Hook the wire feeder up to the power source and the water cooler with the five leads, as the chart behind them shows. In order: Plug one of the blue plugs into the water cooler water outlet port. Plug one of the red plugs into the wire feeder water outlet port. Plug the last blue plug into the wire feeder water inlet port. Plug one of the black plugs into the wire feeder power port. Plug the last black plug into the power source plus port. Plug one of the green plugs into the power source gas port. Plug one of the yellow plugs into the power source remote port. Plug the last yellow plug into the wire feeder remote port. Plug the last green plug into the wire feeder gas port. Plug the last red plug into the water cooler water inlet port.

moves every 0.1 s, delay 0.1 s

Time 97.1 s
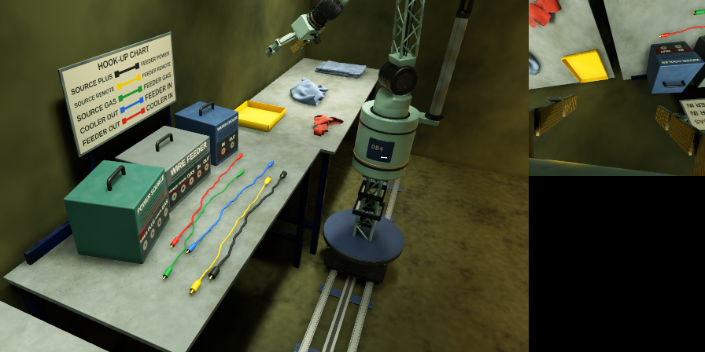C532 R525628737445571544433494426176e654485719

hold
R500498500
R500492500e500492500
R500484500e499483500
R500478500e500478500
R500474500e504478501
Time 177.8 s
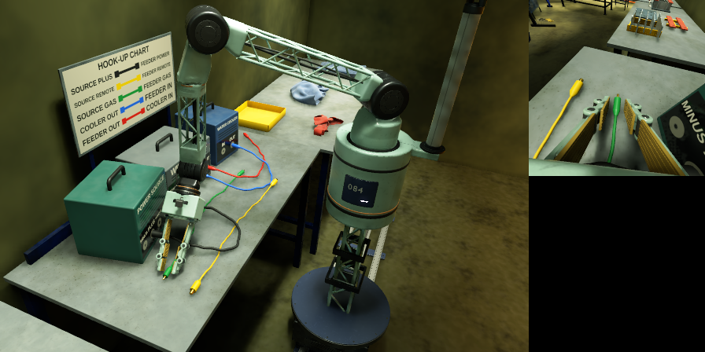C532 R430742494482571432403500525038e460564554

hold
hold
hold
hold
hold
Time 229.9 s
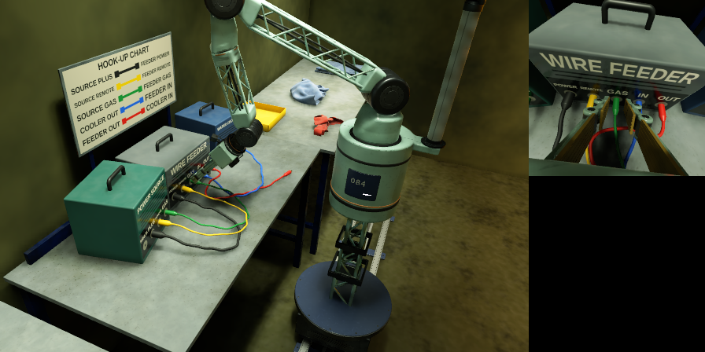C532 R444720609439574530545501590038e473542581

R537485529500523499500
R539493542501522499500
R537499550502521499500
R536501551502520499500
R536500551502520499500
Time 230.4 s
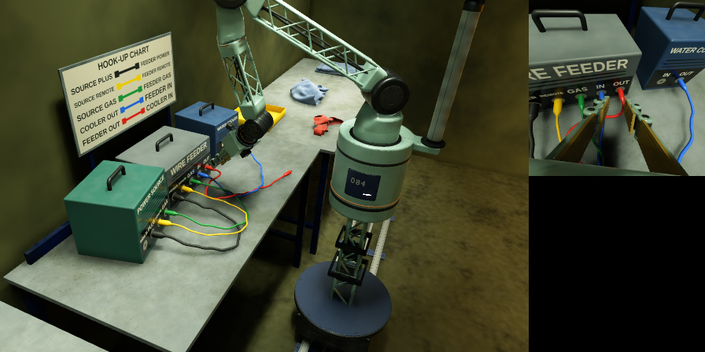C532 R464716629455575548574501567038e474538586

R536500552502520499500
R535501551502520499500
R534501551502519499500
R535500552501519499500
R536500552501520499500
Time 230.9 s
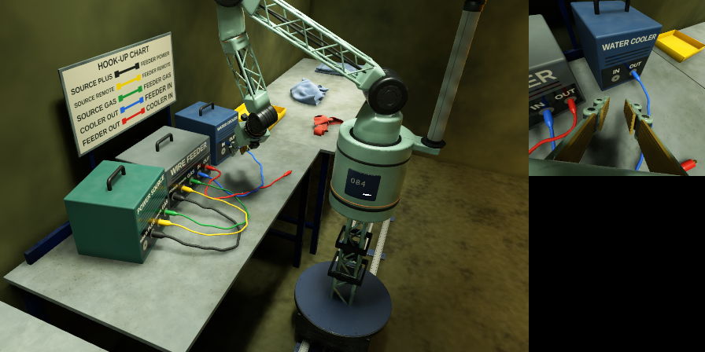C532 R483716656473575561592501539038e474539607

R538500552502520499500
R539501551502520499500
R541500551501520499500
R542500551501519499500
R541500551501519499500
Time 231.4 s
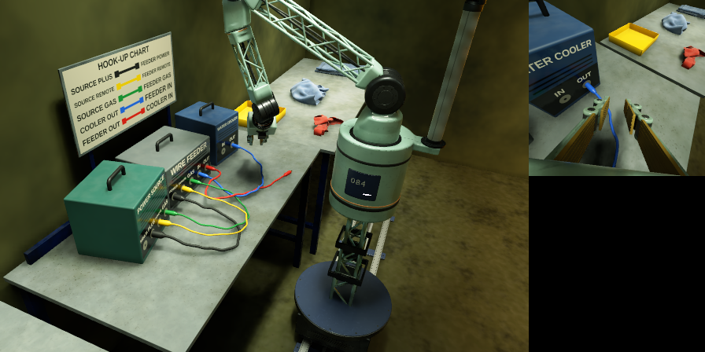C532 R505716683496575566600501506038e478539635

R540500551501519499500
R539500549501519499500
R538500547501518499500
R531500539501515499500
R524500529501512499500
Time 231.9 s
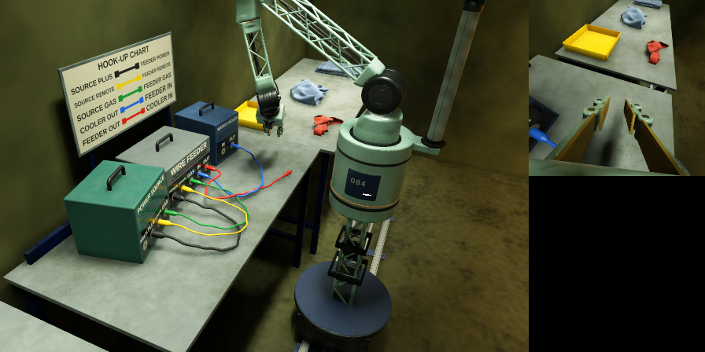C532 R525716707516575564597500475038e491537663

R513500516502507499500
hold
hold
hold
R500500500500500500500
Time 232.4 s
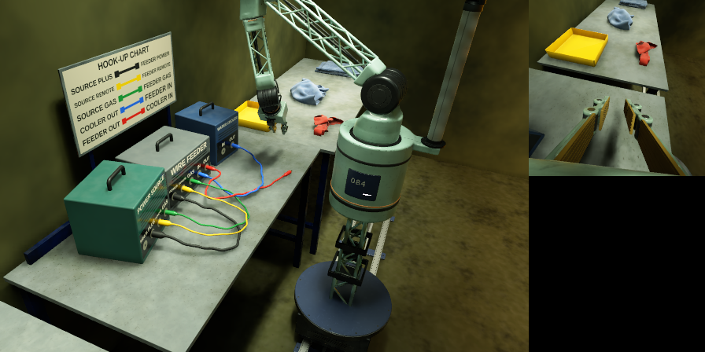C532 R528716711521574564595500469038e493537667

B504500500
B512500500
B522500500
B532500500
B541501499
